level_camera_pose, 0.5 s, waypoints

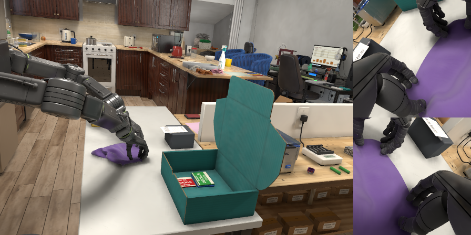R -122 505 980, 1 100 1, 75 -2 66, 27, tips 13 19 104, 18 59 105, 3 60 105, -10 60 102, -23 62 92. L -154 505 1102, 2 100 0, -99 2 15, 28, tips 13 -19 104, 18 -60 106, 4 -60 105, -11 -60 102, -23 -62 91. Base. Camera 1302, 3 31 95, 100 -9 0
R470626495501600501575498566027t500500500i500500500m500500500r500500500l500500500 L462626526502600500401502515028t500500500i500500500m500500500r500500500l500500500 B500500500

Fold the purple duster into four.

R469628495501600501575498566029t500499501 L461628525502600500401502515028t500500501
